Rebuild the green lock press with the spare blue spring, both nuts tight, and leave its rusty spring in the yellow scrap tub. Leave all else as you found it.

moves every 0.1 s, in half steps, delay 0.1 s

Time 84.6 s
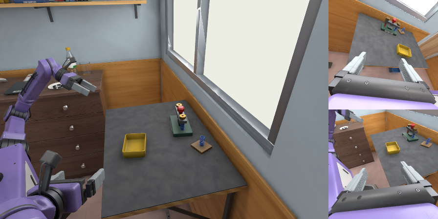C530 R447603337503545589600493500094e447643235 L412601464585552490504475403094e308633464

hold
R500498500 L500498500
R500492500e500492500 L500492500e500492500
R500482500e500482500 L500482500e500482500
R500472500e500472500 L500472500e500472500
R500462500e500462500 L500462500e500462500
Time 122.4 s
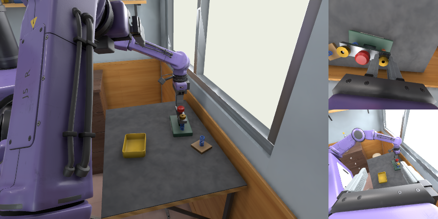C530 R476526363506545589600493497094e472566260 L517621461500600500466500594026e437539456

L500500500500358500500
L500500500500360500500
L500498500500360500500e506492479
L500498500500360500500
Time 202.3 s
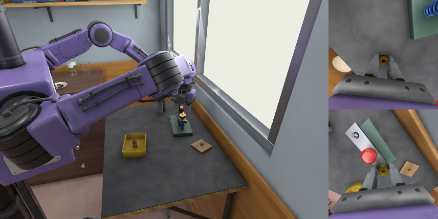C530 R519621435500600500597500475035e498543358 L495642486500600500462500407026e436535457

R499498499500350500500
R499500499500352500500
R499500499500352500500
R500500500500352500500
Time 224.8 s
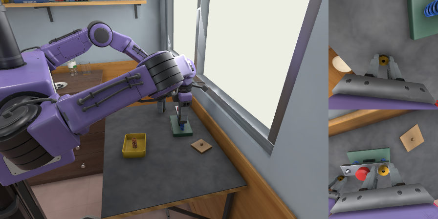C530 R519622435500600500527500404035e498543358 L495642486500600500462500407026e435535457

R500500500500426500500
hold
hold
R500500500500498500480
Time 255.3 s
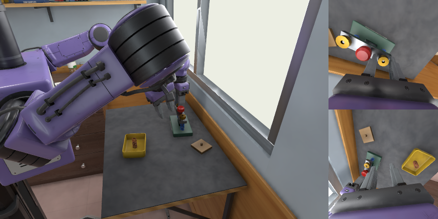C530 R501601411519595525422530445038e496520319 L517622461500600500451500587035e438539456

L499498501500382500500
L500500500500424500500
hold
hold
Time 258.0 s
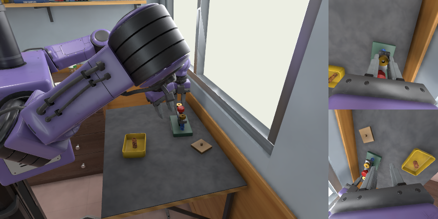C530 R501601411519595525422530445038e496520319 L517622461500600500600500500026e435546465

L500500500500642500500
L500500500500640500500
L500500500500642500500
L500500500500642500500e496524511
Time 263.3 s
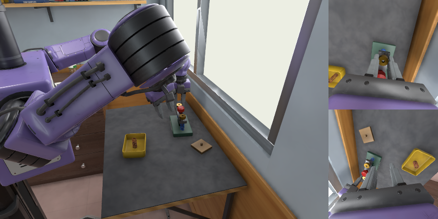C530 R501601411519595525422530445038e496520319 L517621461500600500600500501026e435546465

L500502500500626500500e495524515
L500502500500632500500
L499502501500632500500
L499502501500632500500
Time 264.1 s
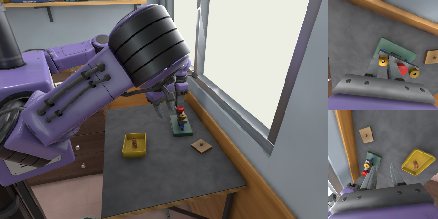C530 R501601411519595525422530445038e496520319 L517621461500600500528500404026e434551468

L499502501500568500500
L499502501500546500500
hold
hold
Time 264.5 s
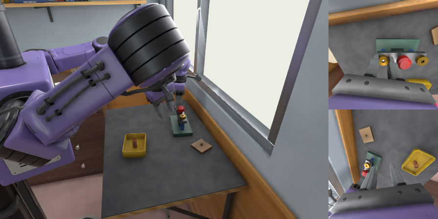C530 R501601411519595525422530445038e496520319 L517622461500600500489500401027e434553469

hold
hold
L500502500500502500514
hold
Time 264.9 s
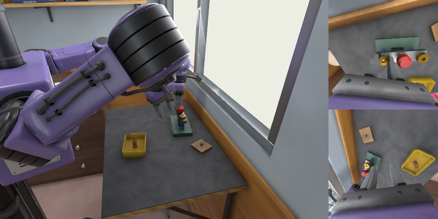C530 R501601411519595525422530445038e496520319 L517622461500600500485500401027e434553469

hold
hold
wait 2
L500498500
L500490500
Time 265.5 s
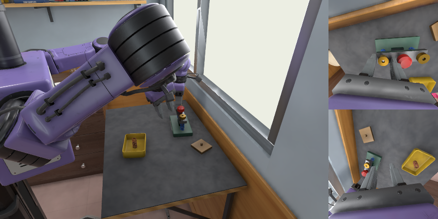C530 R501601411519595525422530445038e496520319 L517622461500600500484500401041e434554469

L500480500
L500464500
L496450498
L480440496502500493500
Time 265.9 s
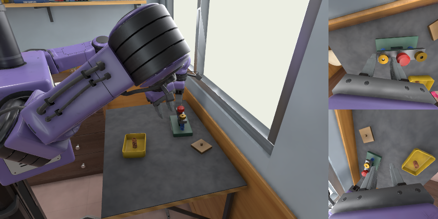C530 R501601411519595525422530445038e496520319 L517617461500600500484500401041e434551469

L457438490502500487500e440448559
L427442484506500476500e407438585
L404448478506500471500e382440593
L388456473508500466500e367444588
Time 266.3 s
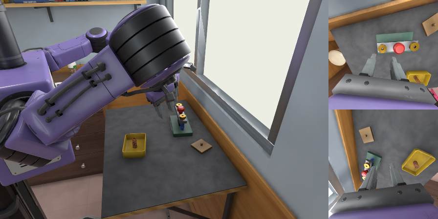C530 R501601411518595525422530445038e496520319 L510609460508600502484503401041e427545476

L386462470508500466500e366456575
L401470473506502471500e386470555
L422476478504502478500e411484538
L447486485502500485500
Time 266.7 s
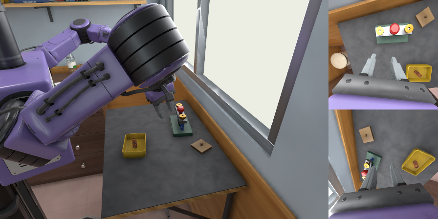C530 R501601411519595525422530445038e496520319 L493603456527596506485510402041e406537490

L469492492
L486496496
hold
hold
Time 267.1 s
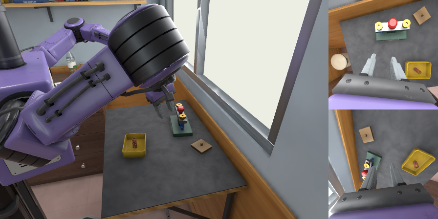C530 R501601411519595525422530445038e496520319 L487601455532595507486512402041e399536493

hold
hold
hold
hold
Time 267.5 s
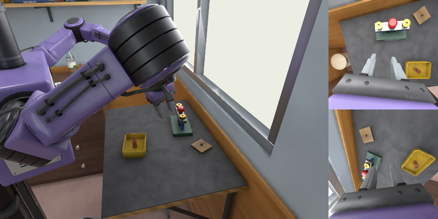C530 R501601411519595525422530445038e496520319 L487601455532595507486512402041e398536493

hold
hold
hold
hold
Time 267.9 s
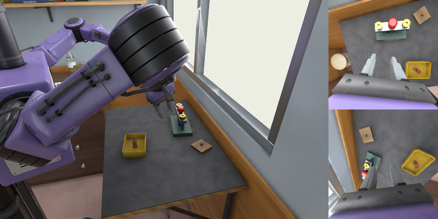C530 R501601411519595525422530445038e496520319 L487601455531595507486512402041e399536493

done
